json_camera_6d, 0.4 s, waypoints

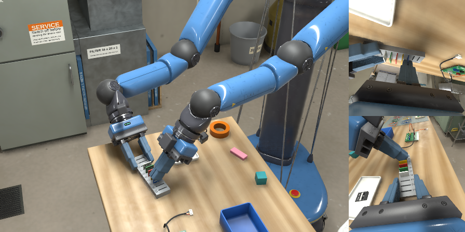R -88 124 1184, 43 86 -27, -86 31 -40, 39. L -45 150 1118, -54 81 24, 51 54 -67, 1. Camera 1707, 1 -78 -62
{"right": {"position": [-0.088, 0.124, 1.184], "rotation": [0.264, -0.406, -0.875, -0.862, 0.308, -0.403], "gripper": 0.039}, "left": {"position": [-0.045, 0.150, 1.118], "rotation": [0.669, 0.239, 0.704, 0.511, 0.540, -0.669], "gripper": 0.001}}

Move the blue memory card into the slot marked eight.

{"right": {"position": [-0.089, 0.127, 1.186], "rotation": [0.272, -0.393, -0.878, -0.862, 0.307, -0.404], "gripper": 0.026}, "left": {"position": [-0.045, 0.151, 1.119], "rotation": [0.671, 0.233, 0.703, 0.511, 0.541, -0.667], "gripper": 0.008}}
